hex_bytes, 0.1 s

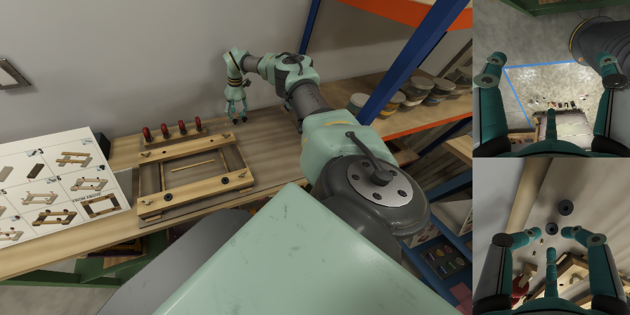R -5 524 675, 0 100 0, 32 0 -95, 37, tips 0 -27 146, 23 13 147, -23 13 147. L -509 321 -105, 0 100 0, 74 0 68, 142, tips 0 82 147, 71 -41 147, -71 -41 147. Base. Head -42 52. Camera 603, 0 79 61, 100 0 0

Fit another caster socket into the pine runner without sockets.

8018088A1800800800BC9800800800800800800800800800800800800800800800000800800800800800800800800800800800800800800
